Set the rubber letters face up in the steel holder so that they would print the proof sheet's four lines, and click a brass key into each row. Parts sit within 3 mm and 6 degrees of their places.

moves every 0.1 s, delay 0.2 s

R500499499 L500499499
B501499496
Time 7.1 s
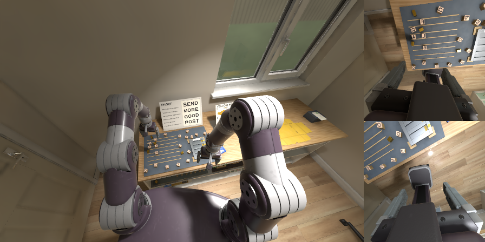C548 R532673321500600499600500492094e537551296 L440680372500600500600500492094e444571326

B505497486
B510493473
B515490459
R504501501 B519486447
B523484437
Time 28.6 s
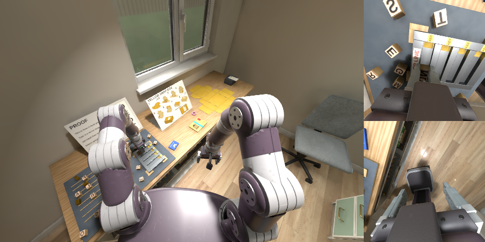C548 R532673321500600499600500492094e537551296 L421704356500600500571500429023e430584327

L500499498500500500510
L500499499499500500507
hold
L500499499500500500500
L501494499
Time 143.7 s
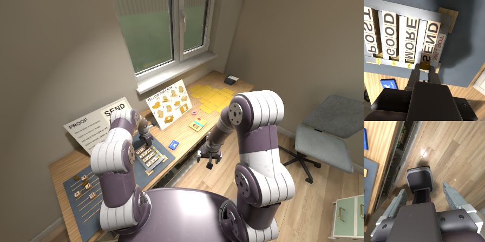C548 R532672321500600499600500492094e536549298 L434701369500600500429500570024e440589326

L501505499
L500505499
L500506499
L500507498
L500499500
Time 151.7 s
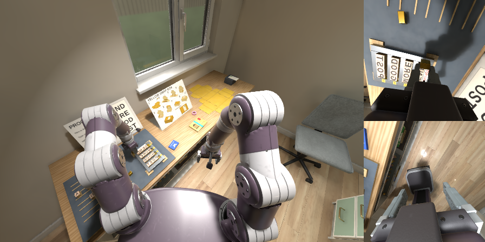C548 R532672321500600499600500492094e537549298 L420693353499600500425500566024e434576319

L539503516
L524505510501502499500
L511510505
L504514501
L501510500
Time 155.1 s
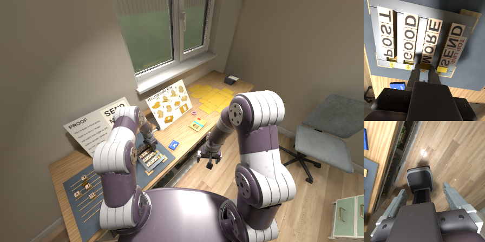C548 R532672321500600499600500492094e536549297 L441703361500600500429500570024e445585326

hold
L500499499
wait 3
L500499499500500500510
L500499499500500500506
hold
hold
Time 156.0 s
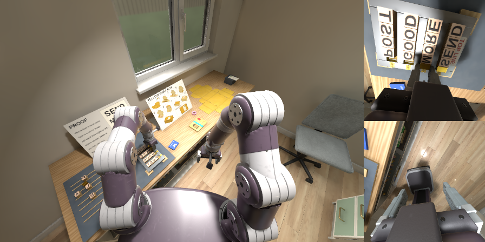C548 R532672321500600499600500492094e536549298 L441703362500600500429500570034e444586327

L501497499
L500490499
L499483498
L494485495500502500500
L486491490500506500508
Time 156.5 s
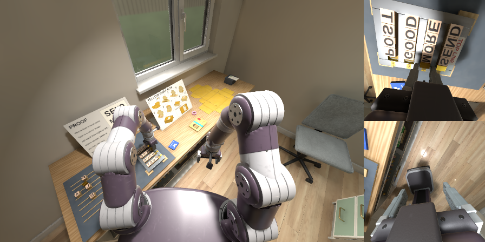C548 R532672321500600499600500492094e536549297 L441700362500600500429500570030e444583325

L474495482500510500500
L462495475500515500500
L452496468500519500500
L446496464500521500500
L444497462500522500500
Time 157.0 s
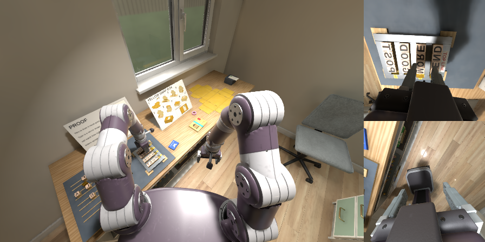C548 R532672321500600499600500492094e536549297 L426696352500600500445500584038e434578320

L444497463500522501500
L444498462499522501500
L444498463499523501500
L444499463500523501500
L443499462500522501500
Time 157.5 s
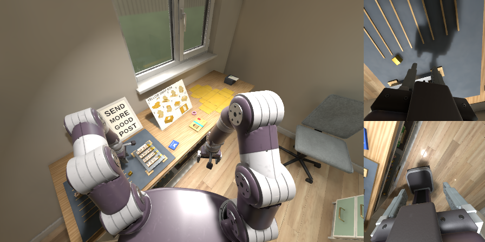C548 R532672321500600499600500492094e537549298 L396696333501600500482500598038e414576308

L443500462500522501500
L444501462499522501500
L444502463499523501500
L444502464500522501500
L449503466500520501500
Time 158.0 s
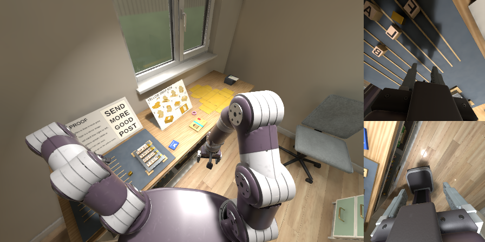C548 R533672321500600499600500492094e537549298 L367696314501600501522499597038e397579294

L457503471500517501500
L470503479499512501500
L482502487499507501500
L492501494
L497500498500501501500
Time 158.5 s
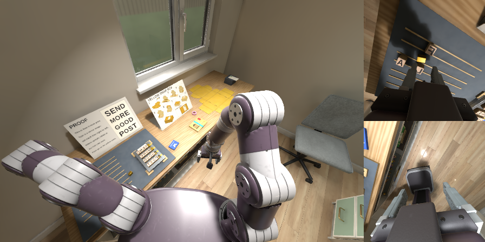C548 R533672321500600499600500492094e537549298 L348698301501600500547499588038e387586286

hold
hold
L502505498
L502511497
L502514498
L501513499
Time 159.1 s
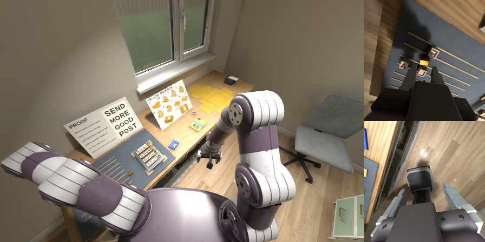C548 R533672321500600499600500492094e537549298 L347701300500600500548500588038e386588285

L501509499
L501504499500501501474
hold
L501499500500500500500
L501499499
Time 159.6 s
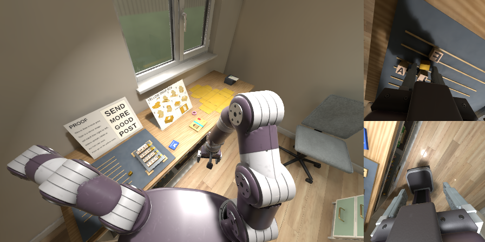C548 R533672321500600499600500492094e537549298 L347705300500600500549500587024e385591286

L501497499
L501486499
L501475500
L507471503500498500500
L515474507500495500500
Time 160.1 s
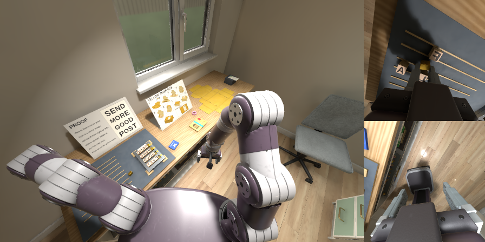C548 R533672321500600499600500492094e537549298 L347702300500600500548500588024e387587285

L529482513500490500500
L541490521500485500500
L552495527500481500500
L558496530500479499500
L562497531500478499500
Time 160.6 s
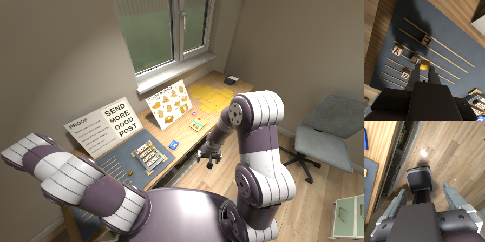C548 R533672321500600499600500492094e537549298 L360693308499600500532501595024e397576291

L563497532501478499500
L563497532501478500500
L562498532501477500500
L562499532501477499500
L562500533501478499500
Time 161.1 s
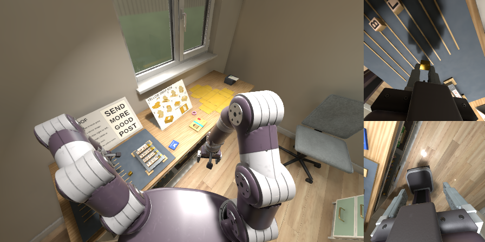C548 R533672321500600499600500492094e537549298 L392692324498600500493500600024e415571304

L562500532500478499500
L562501532500478499500
L562502532501477499500
L562502532501478500500
L557502529501480500500
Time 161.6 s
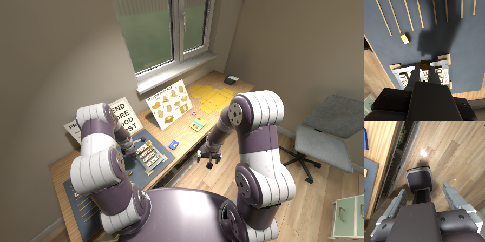C548 R532672321500600499600500492094e537549298 L424692341499600499455500589024e435572315

L549503525501483499500
L535504518501487499500
L522505511501492499500
L510510505501496499500
L503514501
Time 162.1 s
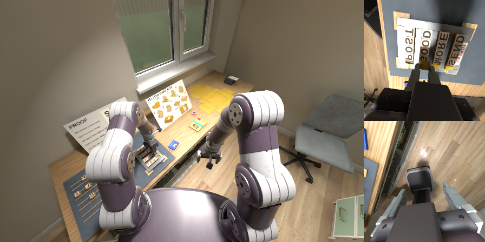C548 R532672321500600499600500492094e536549297 L447694354499600500430500571024e449576321

L500510499
L500503500500500500500
hold
hold
L500499499
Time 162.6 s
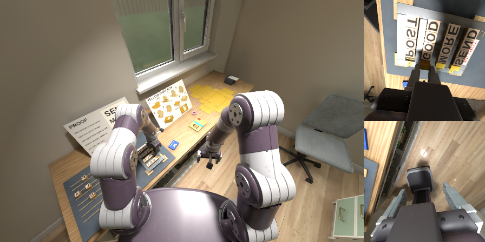C548 R532672321500600499600500492094e536549297 L449699355500600500428500570024e450579323

L499500497
L497501496
L498502496
L499503498
L500504499
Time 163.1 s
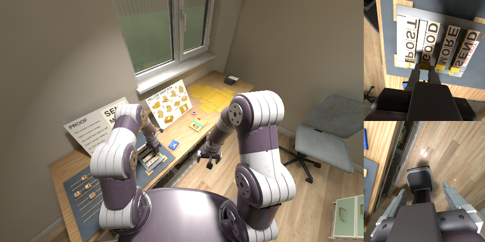C548 R532672321500600499600500492094e536549298 L448700354500600500428500570024e449580323

L500505499
L501505499
L501505499
L501505500
L500505499
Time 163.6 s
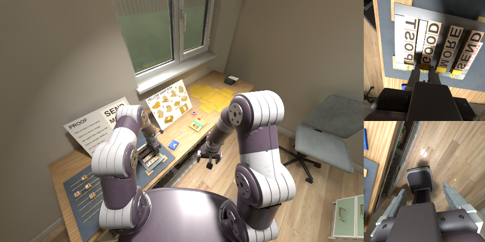C548 R532672321500600499600500492094e536549297 L449703354500600500428500570024e449582324

L500506498
L500508498
L500499499
hold
hold
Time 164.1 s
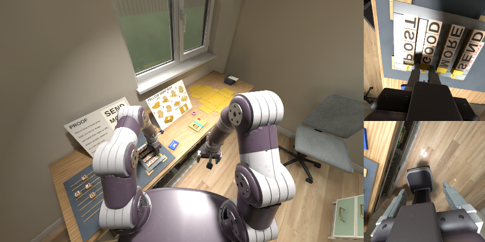C548 R532672321500600499600500492094e536549298 L448703355500600500428500570024e449583325

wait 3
L500498499
L500497499
hold
hold
L500499499
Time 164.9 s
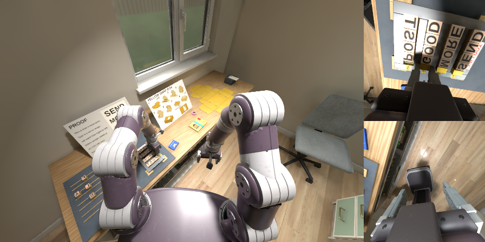C548 R532672321500600499600500492094e536549297 L449703354500600500428500570024e449583324

hold
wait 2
L500499499500500500510
L500499499500500500506
hold
hold
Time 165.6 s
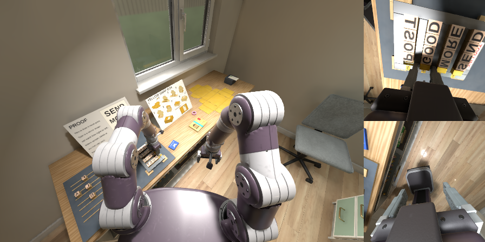C548 R532672321500600499600500492094e536549298 L449703354500600500428500570031e449583324

L500496499
L500489499
L499484497500502500500
L495487492500506500500
L488492485500513500508
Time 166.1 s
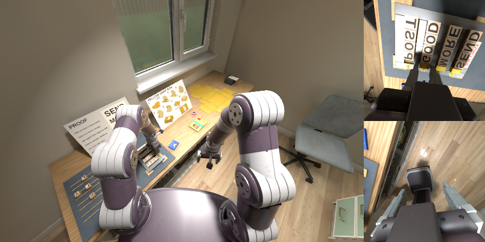C548 R532672321500600499600500492094e536549297 L448700354500600500429500571030e449580323

L478495475500523500500
L469496466500533500500
L462497458500540500500
L459498454500544500500
L458499452499546500500
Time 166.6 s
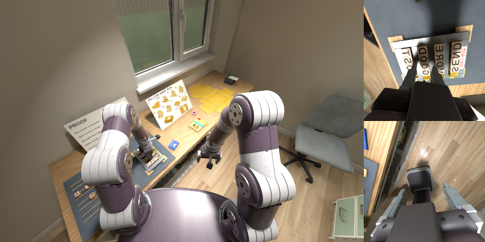C548 R532672321500600499600500492094e536549298 L433697338500600501476499597038e440574317

L459501454499544500500
L463503458500540500500
L470503466500533500500
Re500499500 L479503476500523500500e482504485
L488503485499513500500e490505490
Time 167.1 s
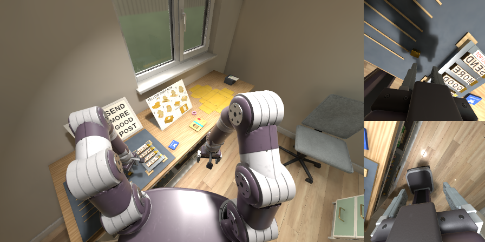C548 R533672321500600499600500492094e537549298 L416698319500600501540499591038e423572307

L495502493500506501500e496503496
Le498501500
hold
hold
L500505499
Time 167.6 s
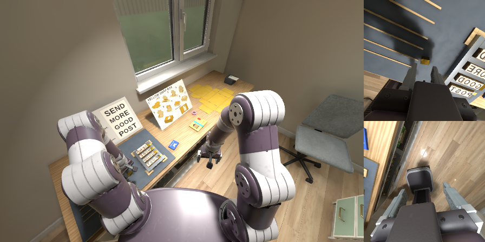C548 R532672321500600499600500492094e537549298 L413699315500600500552500586038e420573304

Re500500501 L500510499e499512501
Re500500502 L500514499e500515500
Re500500502 L501513500500500500500e501514499
L501509499e501510499
Re500501499 L501503499500500500474e502505497
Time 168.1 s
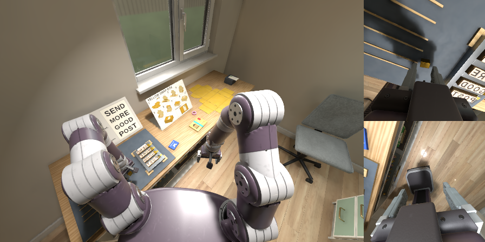C548 R532672321500600499600500492094e537549298 L412704315500600500552500586038e420578305

hold
L500499499
hold
L501497499
L501487499
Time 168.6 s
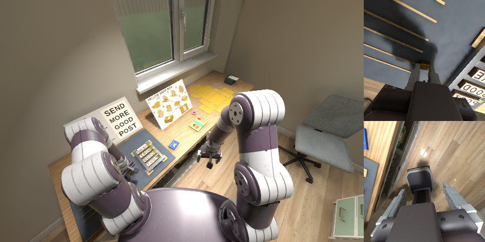C548 R532671321500600499600500492094e537549298 L412705315500600500552500586024e420579304

L501475501500499500500
L501471510500495500500
L504474521500490500500
L516483533500480500500
L530491541500470500500
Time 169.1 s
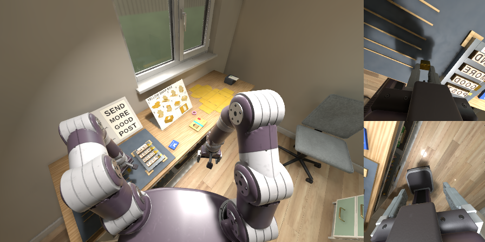C548 R532671321500600499600500492094e537549298 L414694322500600500542500591024e424571302

L545496544500462500500
L555498544501457500500
L560499541501454500500
L560500534501454499500
L554501525501459499500
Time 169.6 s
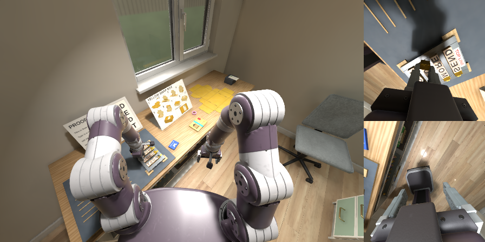C548 R532671321500600499600500492094e536549298 L436692342499600499478501598024e442572313

L546503515501464499500
L532504503501474499500
L519506494501484500500
L508511492500492500500
L502514496
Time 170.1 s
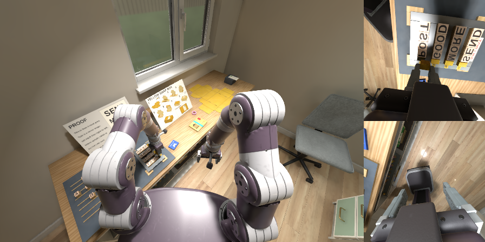C548 R532671321500600499600500492094e536549297 L456694348500600500430500572024e454575316

L500510499
hold
hold
hold
L500499499
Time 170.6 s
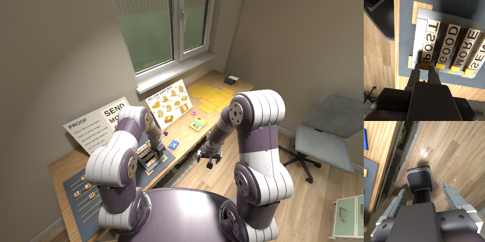C548 R532671321500600499600500492094e536549297 L457698347500600499428500570024e455578318

L498500498
L498501497
L499502498501500500500
L500504498
L500505499
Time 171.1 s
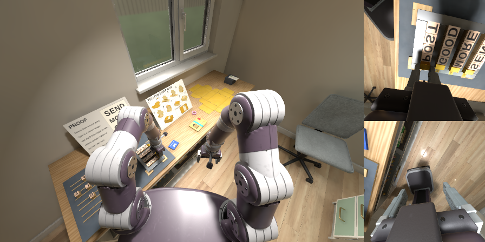C548 R532671321500600499600500492094e536549298 L456699347500600500428500570024e454578318

L500505499
L500505500
L501505499
L501504499
L500505499
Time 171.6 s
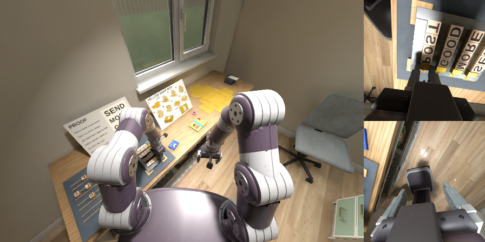C548 R532671321500600499600500492094e536549298 L456702347500600500428499570024e454581319

L500508499
L500499500
L500499499
hold
hold
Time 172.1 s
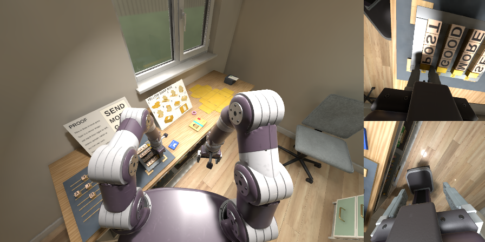C548 R532671321500600499600500492094e536549298 L456702347500600500428500570024e454581319

hold
hold
L500498499
L500497499
hold
hold
L500499499
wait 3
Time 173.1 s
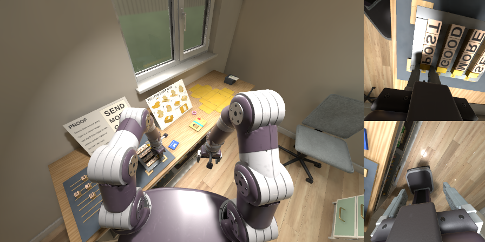C548 R532671321500600499600500492094e536549298 L456702347500600500428500570024e454581320

L500499499500500500510
L500499499500500500506
hold
hold
L500495499
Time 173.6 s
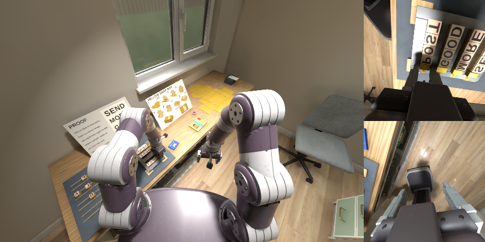C548 R532671321500600499600500492094e536549298 L456702347500600500428500570030e454581319

L500485499
L499475498
L495470497
L488467495500500500530
L477464492
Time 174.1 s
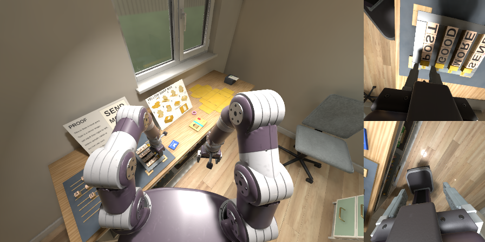C548 R532671321500600499600500492094e536549298 L455694346500600501428499570030e453574315

L468464489499500500540
L462467487499500500534
L463473487
L470481489
L480488493
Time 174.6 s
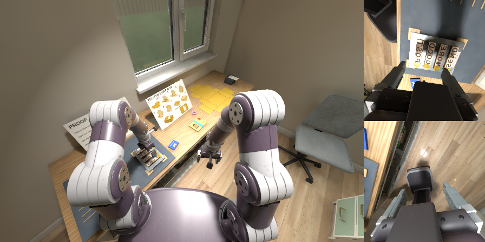C548 R532671321500600499600500492094e537549298 L440677341501600501429500570094e444560304

L490494497
hold
hold
hold
L500499498
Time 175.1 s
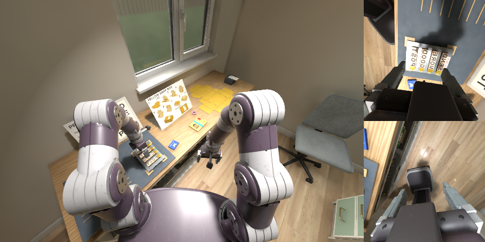C548 R532671321500600499600500492094e536549298 L434674340500600500429500570094e442559302

hold
hold
hold
hold
hold
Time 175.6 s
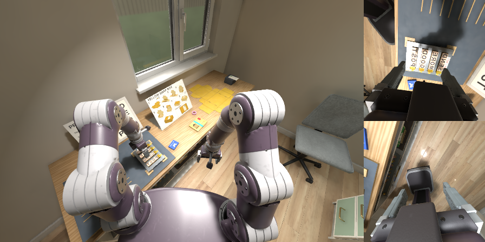C548 R532671321500600499600500492094e536549298 L434674340500600500429500570094e442558302

hold
hold
hold
hold
hold
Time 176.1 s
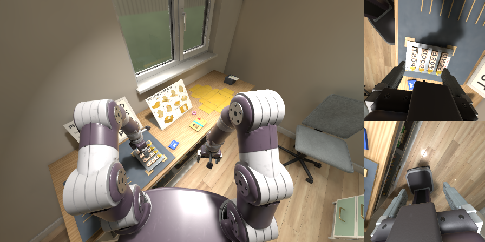C548 R532671321500600499600500492094e536549298 L434674340500600500429500570094e442558302

done
